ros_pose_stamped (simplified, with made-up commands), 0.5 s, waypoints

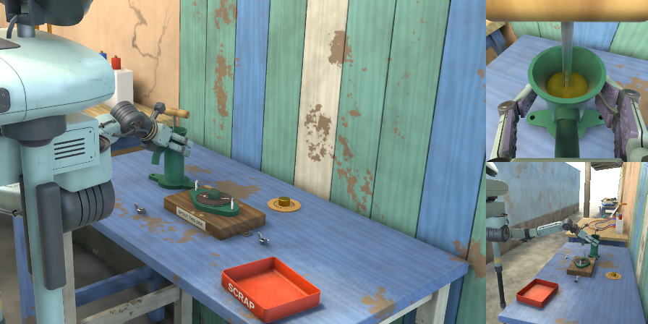R 757 430 120, 80 29 -53, 34 -94 0, 82. Base. Camera -288 -1020 727, 63 70 -34, 75 -66 4
pose: {position: {x: 0.7570, y: 0.4296, z: 0.1195}, orientation: {x: -0.860, y: -0.153, z: -0.479, w: 0.086}}
gripper: {position: 0.0815}
base: {forward: 0.0000, left: 0.0000, turn_left: 0.000}

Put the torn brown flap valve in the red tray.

pose: {position: {x: 0.6916, y: 0.3924, z: 0.1705}, orientation: {x: -0.939, y: -0.171, z: -0.294, w: 0.053}}
gripper: {position: 0.0935}
base: {forward: 0.0000, left: -0.0001, turn_left: 0.000}
